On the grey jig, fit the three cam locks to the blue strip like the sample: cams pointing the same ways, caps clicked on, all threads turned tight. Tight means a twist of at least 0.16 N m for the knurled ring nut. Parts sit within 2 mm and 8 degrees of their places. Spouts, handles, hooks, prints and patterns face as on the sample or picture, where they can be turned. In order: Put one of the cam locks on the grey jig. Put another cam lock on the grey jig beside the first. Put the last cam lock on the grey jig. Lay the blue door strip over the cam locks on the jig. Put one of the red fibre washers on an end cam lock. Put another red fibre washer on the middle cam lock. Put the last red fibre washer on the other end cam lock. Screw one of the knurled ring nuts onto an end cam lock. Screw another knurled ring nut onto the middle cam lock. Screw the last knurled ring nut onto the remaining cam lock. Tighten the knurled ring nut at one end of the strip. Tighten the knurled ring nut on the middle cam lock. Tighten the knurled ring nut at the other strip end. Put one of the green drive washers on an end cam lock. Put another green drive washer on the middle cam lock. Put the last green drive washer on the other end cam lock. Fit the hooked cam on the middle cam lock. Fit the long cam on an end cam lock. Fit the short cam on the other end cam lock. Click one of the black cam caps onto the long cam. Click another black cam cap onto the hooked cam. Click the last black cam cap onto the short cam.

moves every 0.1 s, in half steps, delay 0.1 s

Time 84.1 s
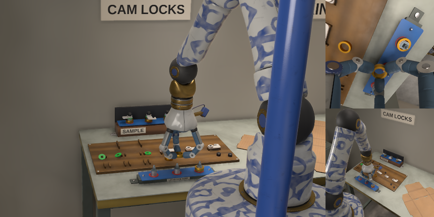C519 R514649559500600500539500408021t500481631i516509631m484509631e548518527

R494520470498454501500
R496526484500476500500
R497524493500492500500
R499514498
hold
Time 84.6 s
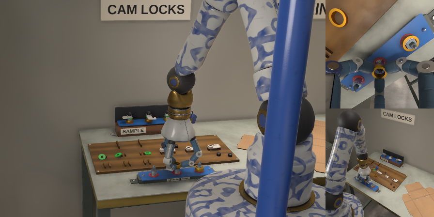C519 R513654555500600499553499415021t500481631i516509631m484509631e546520530

hold
hold
R500502500i495496497m505497497
R503506501502500499500
R503510501504498498500
R500510500502498499500
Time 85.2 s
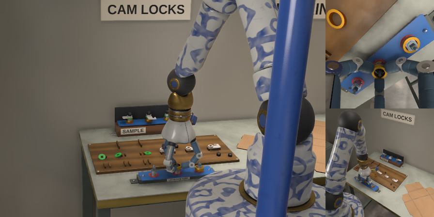C519 R514655555500600501553500416021t500481632i516508631m484509631e545520530

R500512500
R500512500498500501500
R500510500
R500506500
R500498500
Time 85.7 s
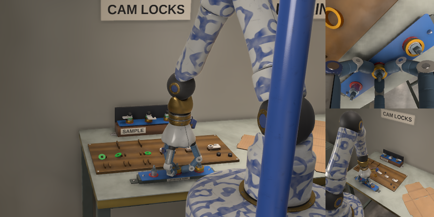C519 R514658555500600500554500416021t500481631i516508631m484508631e544522532

hold
hold
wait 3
R500500500500526500500
R500500500500570500500
R499500498500600500500
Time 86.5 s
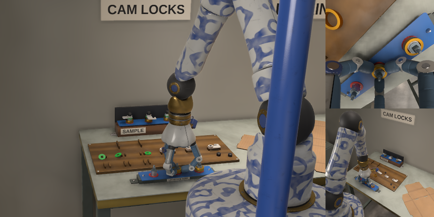C519 R514657555500600500541500409021t500481631i516508631m484509631e543521530

R499500498500610500500
R500500500500612500500
R500500500500614500500
R499502498499612503500
R499502498499612503500
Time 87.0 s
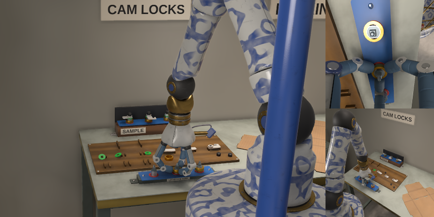C519 R514657555500600500444500417021t500481631i516508631m484509631e536521526

R500500500500612500500
R499500498499614498500
R499502498498612501500
R499502498498612501500
R499500498500612500500
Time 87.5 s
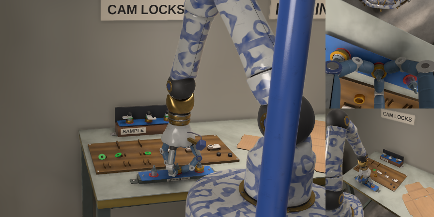C519 R514658556500600500400500505021t500481631i516508631m484508631e530521521

R499500498500612500500
R499502498498610501500
R499502498498612501500
R499500498499612498500
R501500497499610498500i496497498m505496498
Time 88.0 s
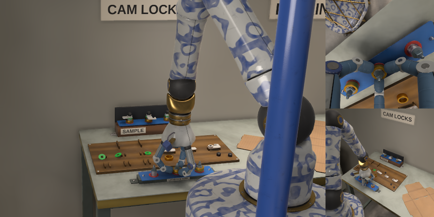C519 R514657556500600500454500589021t500481631i516508631m483508631e522522516

R498502496498610501500
R499502498498612501500
R501502497499614498500
R498502496499614498500
R500502496499612498500
